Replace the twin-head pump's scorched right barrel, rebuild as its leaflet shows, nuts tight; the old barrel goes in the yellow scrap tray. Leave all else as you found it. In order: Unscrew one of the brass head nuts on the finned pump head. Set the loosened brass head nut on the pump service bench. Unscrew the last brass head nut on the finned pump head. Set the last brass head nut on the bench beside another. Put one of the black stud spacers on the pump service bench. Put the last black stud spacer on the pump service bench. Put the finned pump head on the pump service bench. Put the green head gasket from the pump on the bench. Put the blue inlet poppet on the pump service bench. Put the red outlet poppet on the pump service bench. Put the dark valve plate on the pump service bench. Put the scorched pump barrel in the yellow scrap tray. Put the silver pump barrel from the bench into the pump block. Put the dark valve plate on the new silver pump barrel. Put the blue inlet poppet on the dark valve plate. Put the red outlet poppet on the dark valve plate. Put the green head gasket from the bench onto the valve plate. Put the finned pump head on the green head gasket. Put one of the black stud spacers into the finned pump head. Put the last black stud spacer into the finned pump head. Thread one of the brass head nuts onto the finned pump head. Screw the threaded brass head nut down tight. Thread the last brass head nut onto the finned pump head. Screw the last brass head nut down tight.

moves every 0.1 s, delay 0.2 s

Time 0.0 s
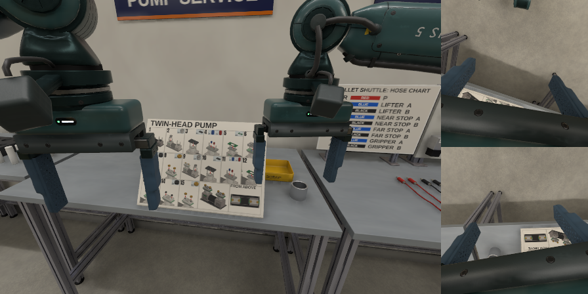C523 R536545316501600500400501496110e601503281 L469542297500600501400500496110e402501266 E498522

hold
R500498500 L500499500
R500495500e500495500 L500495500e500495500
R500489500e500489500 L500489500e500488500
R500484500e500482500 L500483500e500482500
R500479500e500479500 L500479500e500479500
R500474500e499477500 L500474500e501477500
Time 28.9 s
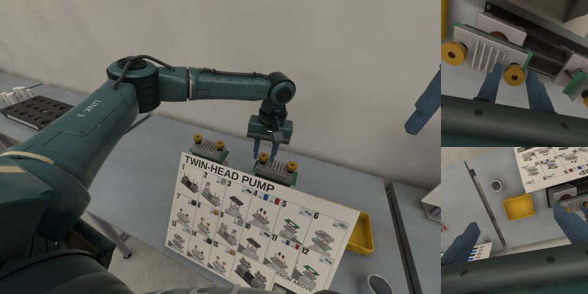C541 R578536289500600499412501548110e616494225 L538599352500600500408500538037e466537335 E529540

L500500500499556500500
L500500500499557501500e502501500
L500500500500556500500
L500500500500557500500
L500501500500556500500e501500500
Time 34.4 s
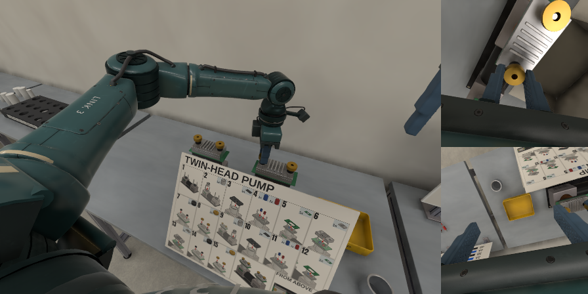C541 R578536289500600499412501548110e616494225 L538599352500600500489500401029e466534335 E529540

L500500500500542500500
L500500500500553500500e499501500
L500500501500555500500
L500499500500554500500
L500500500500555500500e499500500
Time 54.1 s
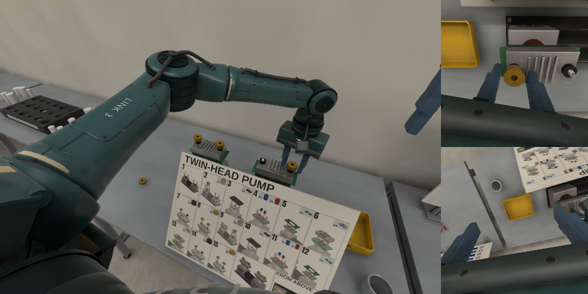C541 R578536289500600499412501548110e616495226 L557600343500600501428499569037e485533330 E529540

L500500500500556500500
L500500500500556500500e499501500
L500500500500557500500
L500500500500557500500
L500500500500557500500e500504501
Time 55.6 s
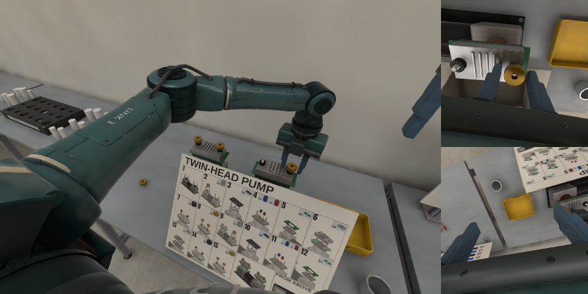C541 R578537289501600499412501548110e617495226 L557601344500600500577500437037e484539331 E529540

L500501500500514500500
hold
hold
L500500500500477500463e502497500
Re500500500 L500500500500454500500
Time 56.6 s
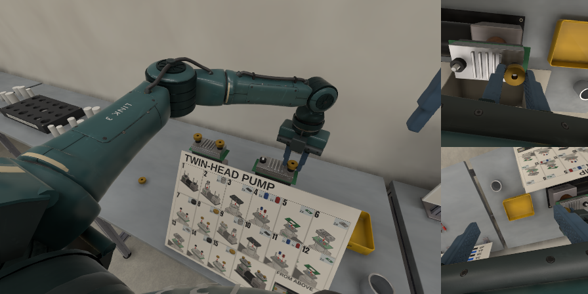C541 R578535289500600499412501548110e616494226 L557599344500600500589500454029e484536331 E529540

L500500500501444500500
L500500500501444500500e501496500
L499500500500443500500
L499500500500443500500e501496500
L499500500500443500500
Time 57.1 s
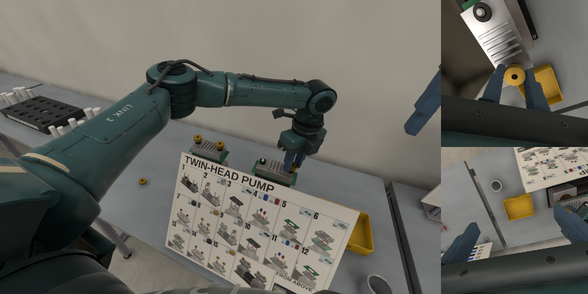C541 R578537289501600499412501548110e616495226 L557601343500600500586500552029e484538331 E529540

L499500500501443500500e499494499
L499500500501444500500
L499500500501444500500
L499500500500443500500e502496500
L499500500500443500500
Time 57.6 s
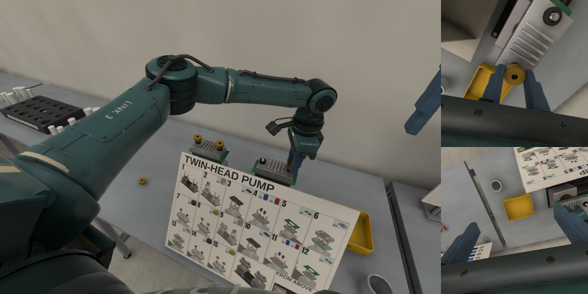C541 R578536289500600499412501548110e616495226 L557600344500600500501500600029e484535331 E529540

L499500500501444500500
L499500500501443500500e501494499
L499500500500443500500
L499500500500443500500
L499500500500443500500e501495499
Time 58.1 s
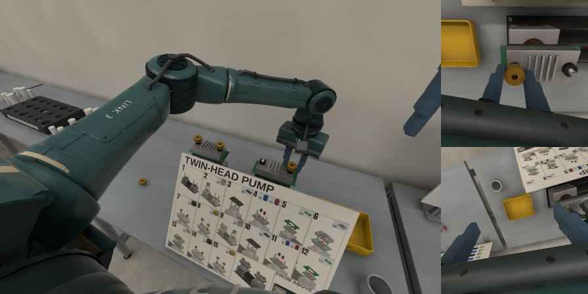C541 R578537289500600499412501548110e616495226 L557600344500600500415500553029e484534330 E529540

L499500500500443500500
L499500500500443500500
L499500500500443500500e502494499
L500500500500443500500
L500500500500443500500
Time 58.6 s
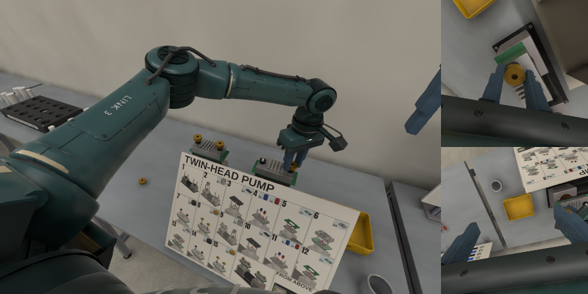C541 R578536289500600499412501548110e616495226 L557600344500600500416500446029e485530330 E529540

L500500500500447500500e502494498
L500500500500467500500
L500500500500486500500
hold
hold
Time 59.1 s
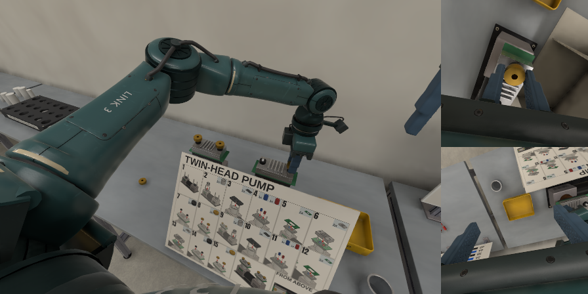C541 R578536289500600499412501548110e616495226 L557600344500600500479500402029e486528329 E529540

L500500500500523500510
L500500500500546500508
L500500500500556500500
L500500500500556500500e500503501
L500500500500557501500
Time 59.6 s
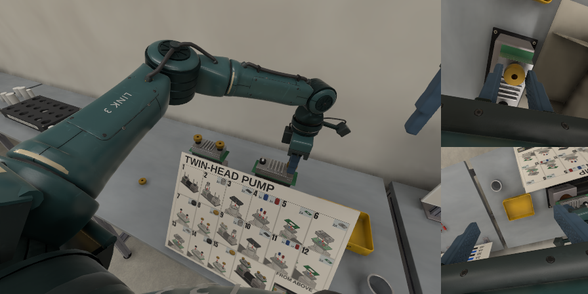C541 R578536289500600499412501548110e616495226 L557600344500600500452500412038e485530330 E529540

L500499500500557500500
L500500500500557500500e499504501
L500500501500557500500
L500500500500556500500
L500500500499556500500e499505501
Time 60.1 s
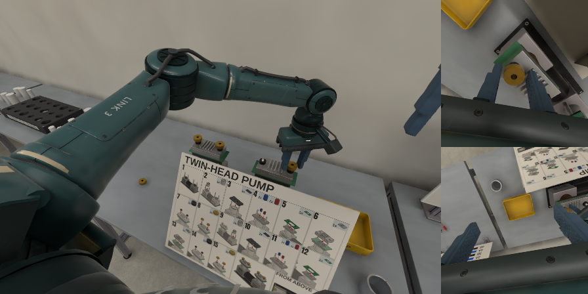C541 R578537289500600499412501548110e616495226 L557600344500600500400500495037e485532330 E529540

L500501500500556501500
L501500500500557500500e501502500
L500500499500557500500
L499500500500557500500
L500500500500556501500e501503500
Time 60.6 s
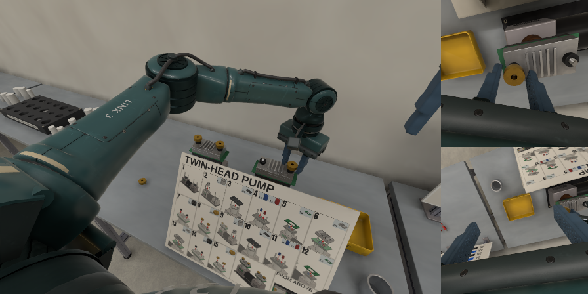C541 R578536289500600499412501548110e616495226 L557600344500600500443500582037e484534331 E529540

L500500500500557500500
L500500500500556500500
L500501500500556500500e499501500
L500500500500557500500
L500500500500557500500
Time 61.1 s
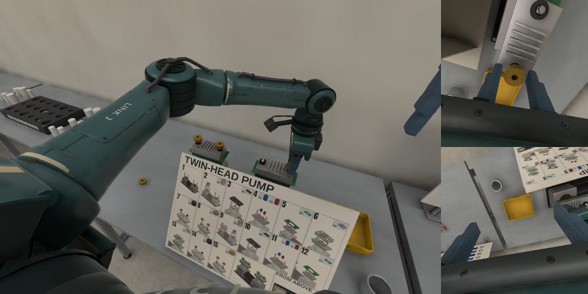C541 R578537289500600499412501548110e616495226 L557600344500600500540500591037e484537331 E529540

L500499500500557501500e501503500
L500500500500556501500
L501500500500556500500e501502500
L500501500499557500500
L500500500499557500500e501501500
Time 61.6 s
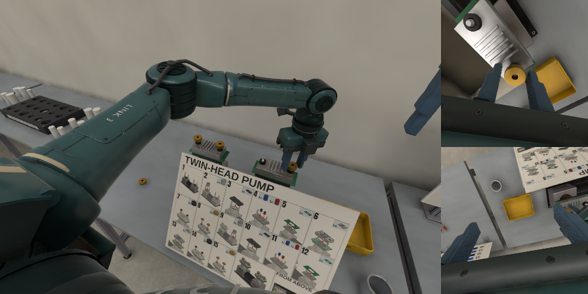C541 R578537289501600499412501548110e616495226 L557600344500600500599500513037e484538331 E529540

L500500500500557500500
L500500499500556500500
L500500499500552500500e498500500
L500500500500533500500
L500500501500513500500
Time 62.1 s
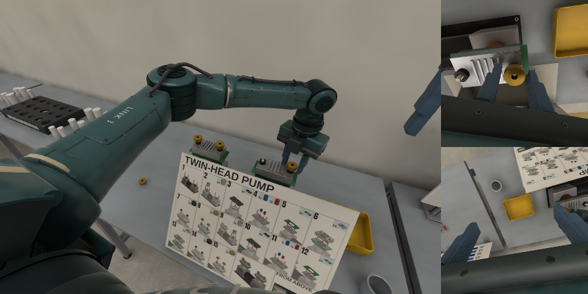C541 R578537289500600499412501548110e616495226 L557600344500600500562500422037e484539331 E529540

hold
hold
L500500500500477500463
L500500500500455500500
L500500500500444500500e501498500
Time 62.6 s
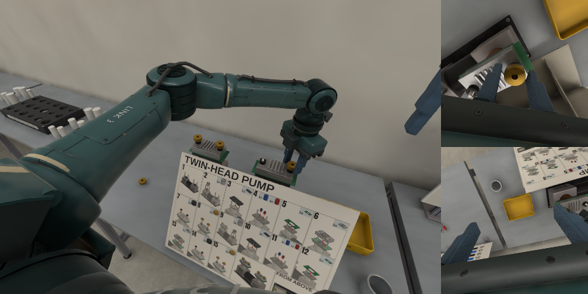C541 R578536289500600499412501548110e616495226 L557600344500600500537500407037e484539331 E529540

L500500500501443500500
L500500500501443500500e500496500
Re500503500 L500500500500443500500
L500500500500443500500e500495499
L500500500501444500500
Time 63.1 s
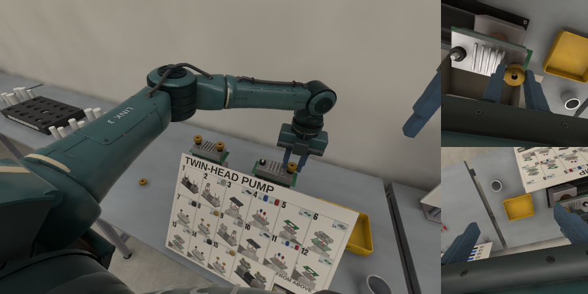C541 R578538289501600499412501548110e617495226 L557601344500600500596500473028e484539331 E529540

L500500500501444500500
L499500500501444500500
L499500500500443500500e500495500
L499500500500443500500
L499500500501443500500
